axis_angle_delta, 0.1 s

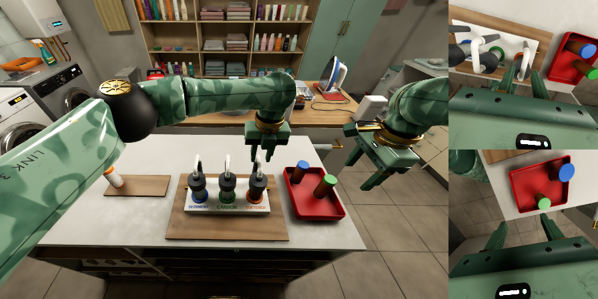R 394 -353 231, 0 0 -100, 100 -1 0, 68. L 468 -108 212, 0 0 -100, -1 -100 0, 34. Base. Head 0 45. Camera 124 0 589, 71 1 -71, 1 -100 0

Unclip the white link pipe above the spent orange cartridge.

right position: 0.0 0.0 0.0
left position: 0.0 0.0 -2.5; rotation: -0.95 0.17 0.26 0.1
base: 0.0 0.0 0.0
head: -0.1 0.0
